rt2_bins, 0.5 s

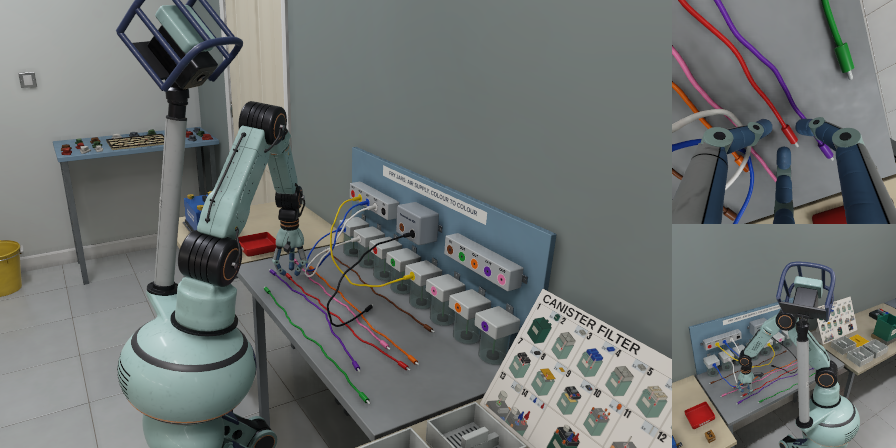R 309 292 40, -1 0 -100, -49 87 0, 32, tips 0 -24 147, 21 12 147, -21 12 147. Base. Camera -397 -1257 871, 46 81 -37, 87 -49 0

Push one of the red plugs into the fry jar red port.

0 132 128 120 128 128 129 205 128 129 128 128 128 128 129 127 128 128 128 128
